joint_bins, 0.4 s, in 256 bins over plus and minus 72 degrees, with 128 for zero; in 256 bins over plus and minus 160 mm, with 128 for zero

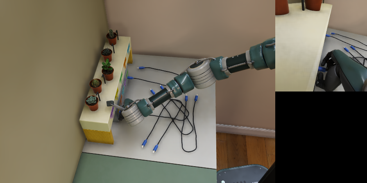R joints 52 22 -59 46 12 -87 150, 667 -324 33, 42 -17 -89, -41 -91 -2, 10, tips 15 29 106, 17 65 108, 7 44 66, -10 40 58, -22 41 52. Torso joints 791. Base. Camera 633 420 1134, -4 -61 -79, -99 14 -5

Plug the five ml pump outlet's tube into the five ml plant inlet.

114 156 123 178 130 126 125 27 129 127 128 128 128 128 128 128 132 128 128 130 129 127 131 128 128 128 128
